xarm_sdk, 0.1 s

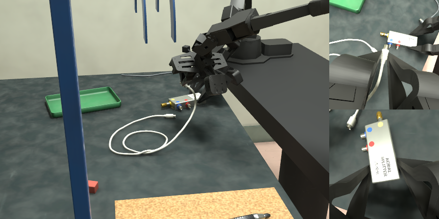R 353 -95 18, 57 19 -80, 31 -95 -1, 46. L 416 20 113, 21 -56 -80, -96 -26 -7, 11. Camera 683 1096 541, -17 -89 -42, -98 19 -1
right.set_servo_cartesian([352.8, -94.9, 18.3, -179.6, -37.2, 17.8])
right.set_gripper_position(587)
left.set_servo_cartesian([415.9, 19.7, 113.3, -174.7, -36.6, -78.0])
left.set_gripper_position(147)

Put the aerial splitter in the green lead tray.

right.set_servo_cartesian([351.0, -96.9, 22.2, -180.7, -36.5, 18.9])
right.set_gripper_position(459)
left.set_servo_cartesian([414.5, 18.6, 113.0, -175.8, -37.1, -76.7])
left.set_gripper_position(16)
